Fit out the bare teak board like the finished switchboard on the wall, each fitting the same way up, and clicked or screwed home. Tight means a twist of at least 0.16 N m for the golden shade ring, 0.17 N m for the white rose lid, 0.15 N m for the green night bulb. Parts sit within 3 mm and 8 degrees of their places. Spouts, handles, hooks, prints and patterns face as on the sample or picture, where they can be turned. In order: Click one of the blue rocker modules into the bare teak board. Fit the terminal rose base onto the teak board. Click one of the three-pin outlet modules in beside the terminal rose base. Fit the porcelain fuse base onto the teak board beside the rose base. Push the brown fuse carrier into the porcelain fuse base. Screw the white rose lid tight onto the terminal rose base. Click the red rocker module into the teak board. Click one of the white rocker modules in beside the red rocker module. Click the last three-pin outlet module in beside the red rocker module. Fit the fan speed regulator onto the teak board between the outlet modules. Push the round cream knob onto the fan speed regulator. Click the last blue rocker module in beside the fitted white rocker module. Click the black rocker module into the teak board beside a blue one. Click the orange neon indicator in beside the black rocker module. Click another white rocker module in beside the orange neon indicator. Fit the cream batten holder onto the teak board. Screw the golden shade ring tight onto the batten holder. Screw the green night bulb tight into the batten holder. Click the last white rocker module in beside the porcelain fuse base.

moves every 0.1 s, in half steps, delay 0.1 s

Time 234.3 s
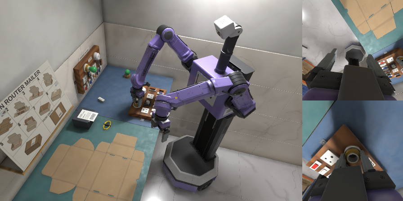C544 R495776527500600500434500575046e533654559 L526725422500600500450500587094e606648438

R500504500500644500500
R500504500500648500500
R500504500502648501500
R500504500502648501500
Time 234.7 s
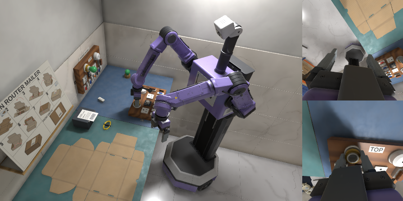C544 R495776527500600500506500600046e537652550 L526725422500600500450500587094e606648438

R500504500500648500500
R500504500500648500500
R500502500500648500500
R500502500502648501500
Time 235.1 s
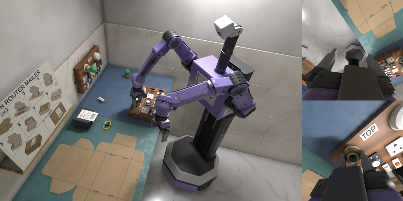C544 R495776527500600500576500565046e542653540 L526725422500600500450500587094e606648438

R500502500502650501500
R500502500500650500500e518514458
R500502500500648500500e509510475
R498502499500648500500e505508483
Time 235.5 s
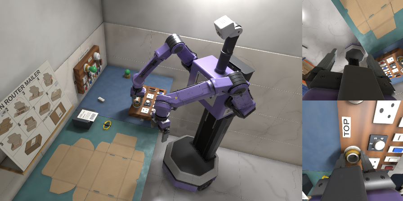C544 R495776527500600500600500498046e546654531 L526725422500600500450500587094e606648438

R498502499501648498500
R498502499500648500500
R498502499500640500500e512512473
R498502499500604500500
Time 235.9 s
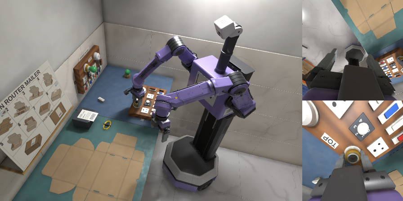C544 R495776527500600500560500420046e548656527 L526725422500600500450500587094e606648438

hold
hold
hold
hold
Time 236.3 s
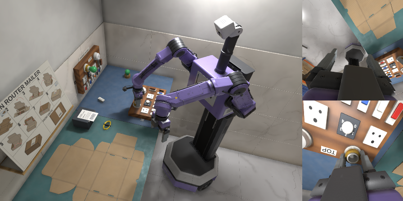C544 R495776527500600500529500404046e549657525 L526725422500600500450500587094e606648438

hold
R498502499500502500511
hold
hold
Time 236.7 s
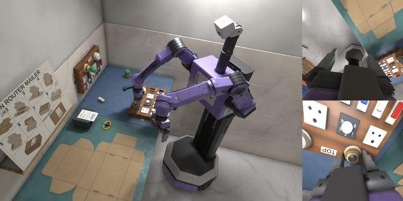C544 R495776527500600500528500404057e549657525 L526725422500600500450500587094e606648438

hold
R502498501500490500500
R502498501500476500500
R502498501500446500500
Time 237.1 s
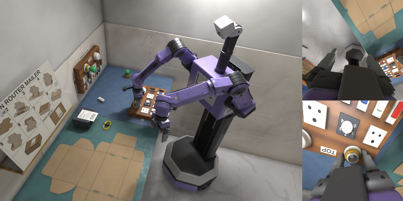C544 R495776527500600500530500405057e549657525 L526725422500600500450500587094e606648438

R500500500498410499500
R500500500498380499500
R500500500500362500500
R500500500500356500500e473484558
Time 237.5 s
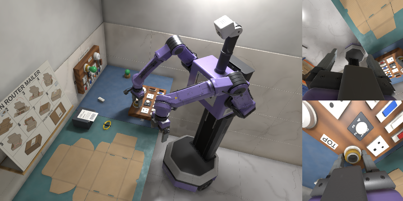C544 R495776527500600500571500430057e547655529 L526725422500600500450500587094e606648438

R500500500500354500500
R500500500500354500500
R500500500500354500500
R500500500500354500500
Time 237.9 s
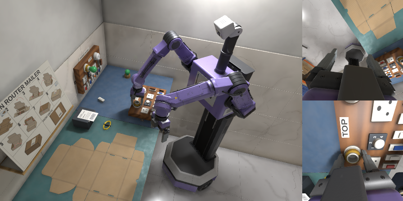C544 R495776527500600500600500493057e542653538 L526725422500600500450500587094e606648438

R500498500498354499500
R501498498498354499500
R500500500498354499500
R500500500500354500500
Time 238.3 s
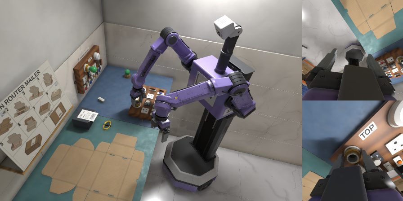C544 R495776527500600500566500575057e538652547 L526725422500600500450500587094e606648438

R500500500500354500500e471510566
R500500500500354500500
R500500500500354500500
R500500500500354500500
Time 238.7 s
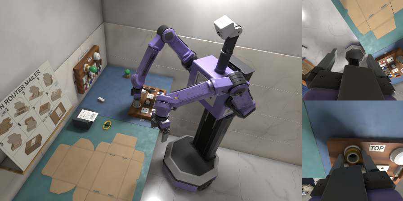C544 R495776527500600500491500600057e534653557 L526725422500600500450500587094e606648438

R500500500500354500500
R500500500500354500500e472530575
R500500500500354500500
R500500500498354499500
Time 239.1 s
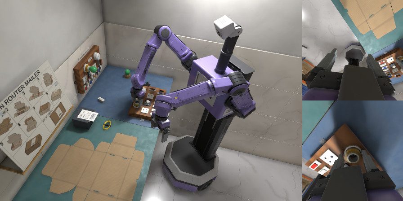C544 R495776527500600500428500569057e530657568 L526725422500600500450500587094e606648438

R500500500498354499500
R500500500498354499500
R500500500499354502500e481548564
R500500500499354502500
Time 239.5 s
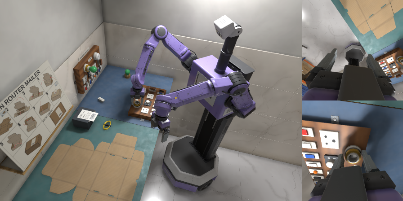C544 R495776527501600500401501485057e525663579 L526725422500600500450500587094e606648438

R500500500499356502500
R499500502500356500500
R500500500500354500500e489550545
R500500500500354500500
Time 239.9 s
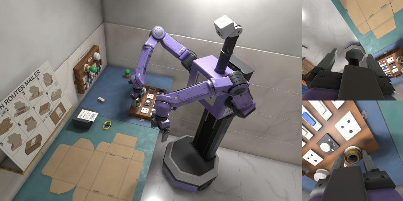C544 R495776527501600500443500418057e523671588 L526725422500600500450500587094e606648438

R500500500498354499500
R500500500498354499500
R500500500498354499500
R500500500499354502500e497538527
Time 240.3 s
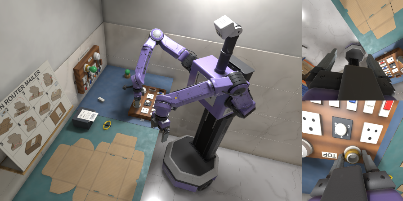C544 R495776527501600500520500402057e521678594 L526725422500600500450500587094e606648438

R500500500499354502500
R500500500499354502500
R500500500500354500500
R500500500500376500500e498528514
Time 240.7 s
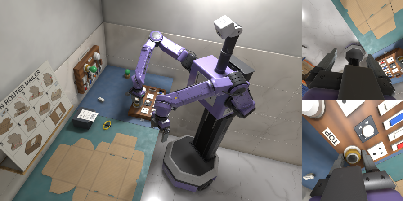C544 R495776527500600500585500447057e521684597 L526725422500600500450500587094e606648438

R500500500500420500500
hold
hold
hold
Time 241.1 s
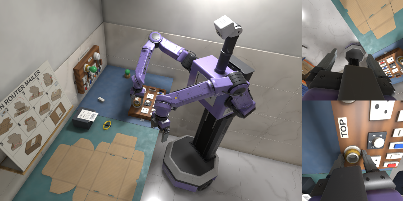C544 R495776527500600500599500489057e521687599 L526725422500600500450500587094e606648438

hold
R500498500500500500484
hold
hold
hold
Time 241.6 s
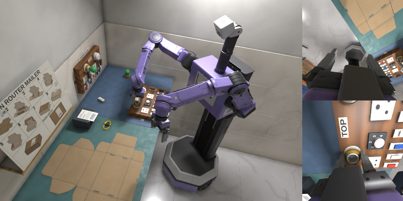C544 R495776527500600500599500490047e521687599 L526725422500600500450500587094e606648438

R502500501500502500500
R502502501500516500493
R502506501500536500500
R502506501500572500504
R502506501500606500500
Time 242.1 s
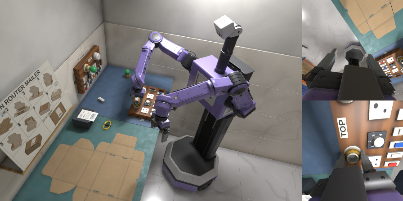C544 R495776527500600500599500483047e521687599 L526725422500600500450500587094e606648438

R502506501500630500500e500478485
R502506501500642500500
R502506501500646500500
R502506501500646500500
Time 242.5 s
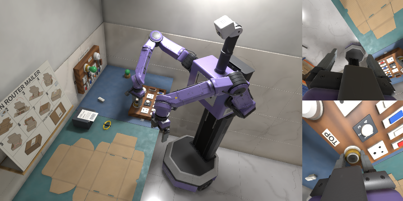C544 R495776527500600500577500436047e521683597 L526725422500600500450500587094e606648438

R502506501501646498500e502466475
R502506501501646498500
R502506501501646498500
R503504499500646500500e507460464
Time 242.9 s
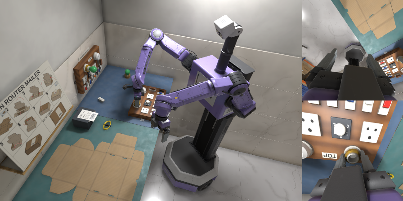C544 R495776527500600500497500400047e522677593 L526725422500600500450500587094e606648438

R503504499500646500500
R503504499500648500500
R503504499500648500500e513454451
R503504499500648500500
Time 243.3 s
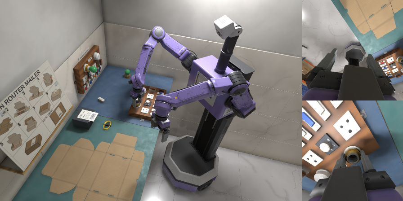C544 R495777527500600500426500433047e523670587 L526725422500600500450500587094e606648438

R500504500500646500500
R500504500500646500500
R500504500500646500500e518458434
R500504500500648500500
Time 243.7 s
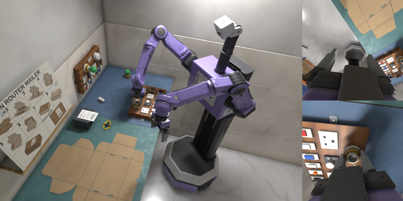C544 R495777527500600500400500507047e526663578 L526725422500600500450500587094e606648438

R500504500500648500500
R500504500500646500500
R500504500500646500500
R500504500500646500500e525480432
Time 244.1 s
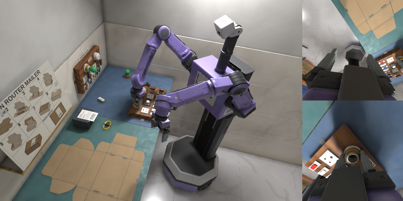C544 R495777527500600500428500570047e529657567 L526725422500600500450500587094e606648438

R500504500500648500500
R500504500500648500500
R500502500500646500500
R500502500500646500500
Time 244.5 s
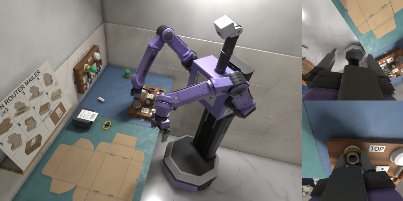C544 R495777527500600500511500599047e534653557 L526725422500600500450500587094e606648438

R500502500500646500500
R500502500502646501500e524500441
R500502500502646501500
R500502500500646500500
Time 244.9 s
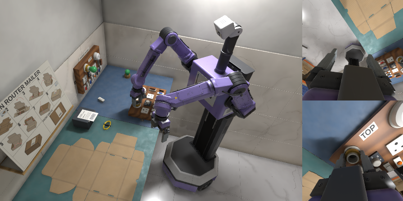C544 R495777527500600500579500561047e538652547 L526725422500600500450500587094e606648438

R500502500500646500500
R500502500500646500500
R500502500502646501500
R500502500502644501500
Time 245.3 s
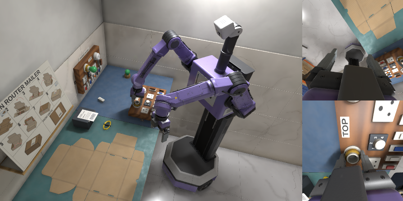C544 R495777527500600500599500485047e542653538 L526725422500600500450500587094e606648438

R500502500500644500500
R500502500500636500500
R500502500500600500500
hold
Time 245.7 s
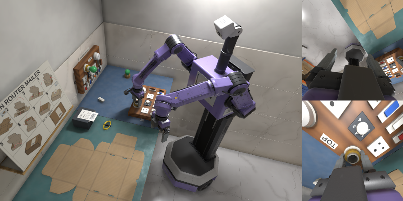C544 R495777527500600500558500419047e546655529 L526725422500600500450500587094e606648438

R500500500500522500500
hold
hold
hold
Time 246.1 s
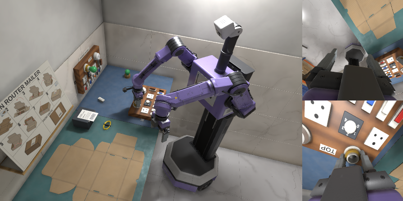C544 R495777527500600500537500407047e547656527 L526725422500600500450500587094e606648438

R500500500500500500510
hold
hold
hold
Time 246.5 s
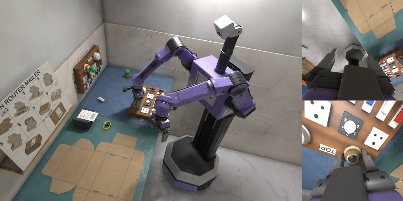C544 R495777527500600500537500407057e547656527 L526725422500600500450500587094e606648438

R500500500500492500500
R500500500500478500500
R500500500500448500500
R500500500500410500500
R502500501500380500500
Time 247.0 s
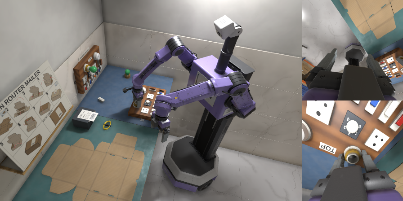C544 R495777527500600500546500411057e547656528 L526725422500600500450500587094e606648438

R502500501500364500500
R500500500500358500500
R500500500500356500500e473488558
R500500500500356500500
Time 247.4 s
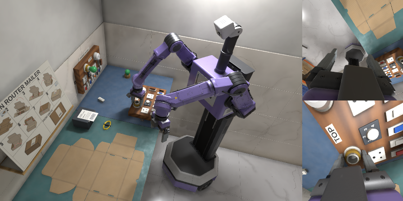C544 R495777527500600500592500461057e543654534 L526725422500600500450500587094e606648438

R500500500500356500500
R500500500500356500500
R500498500500356500500
R500498500500356500500
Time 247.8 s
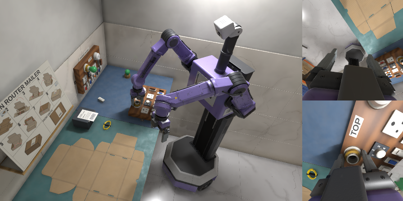C544 R495777527500600500592500540057e539653544 L526725422500600500450500587094e606648438

R500498500500356500500e472504564
R500500500500356500500
R500500500500356500500
R500500500500356500500
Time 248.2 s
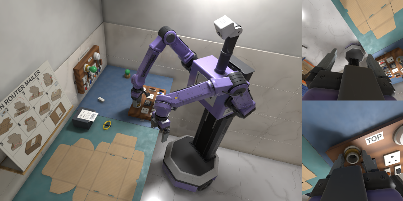C544 R495777527500600500535500594057e535653553 L526725422500600500450500587094e606648438

R500500500500356500500
R501500498500356500500e471524570
R500500500500356500500
R498500499500356500500
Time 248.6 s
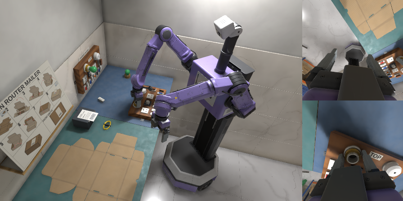C544 R495777527500600500457500590057e531655564 L526725422500600500450500587094e606648438

R497500501500356500500
R500500500500356500500e476542570
R500500500500356500500
R500500500500356500500
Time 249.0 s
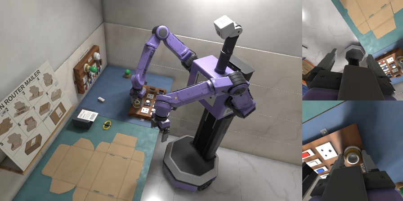C544 R495777527500600500405500531057e526661575 L526725422500600500450500587094e606648438

R500500500500356500500
R500500500500356500500e484550556
R500500500500356500500
R500500500498356499500
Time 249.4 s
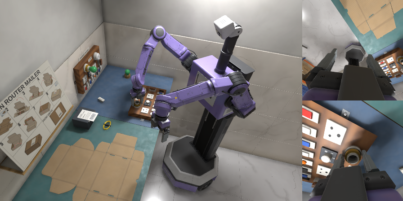C544 R495777527500600500411500454057e523668585 L526725422500600500450500587094e606648438

R500500500498356499500
R500500500498356499500
R500500500499356502500e494544534
R500500500499356502500
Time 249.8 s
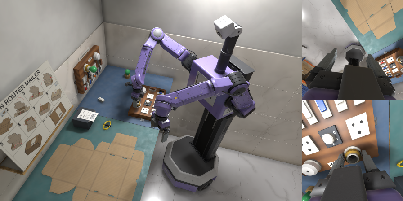C544 R495777527501600500462500407057e522676591 L526725422500600500450500587094e606648438

R500500500500354500500
R500498500500354500500
R500500500500356500500e497536523
R500500500498356499500
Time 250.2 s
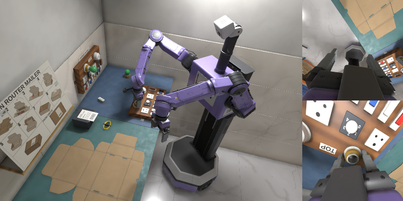C544 R495777527500600500550500413057e521682596 L526725422500600500450500587094e606648438

R500500500498356499500
R500500500500380500500
R502500501500422500500
hold
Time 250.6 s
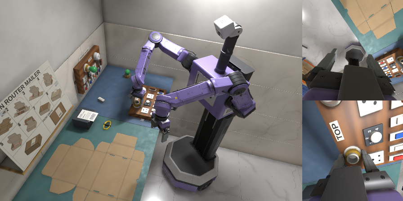C544 R495777527500600500596500473057e521687599 L526725422500600500450500587094e606648438

hold
hold
hold
R500500500500500500484
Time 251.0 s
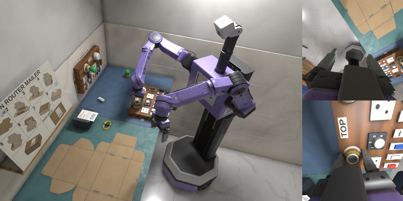C544 R495777527500600500599500489057e520687599 L526725422500600500450500587094e606648438

hold
hold
hold
R501500498500502500493
R501502498500516500500
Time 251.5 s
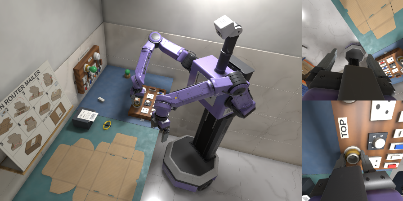C544 R495777527500600500599500489047e520687599 L526725422500600500450500587094e606648438

R501504498500536500500
R501504498500572500500e500492496
R501504498500606500500
R501504498500630500504
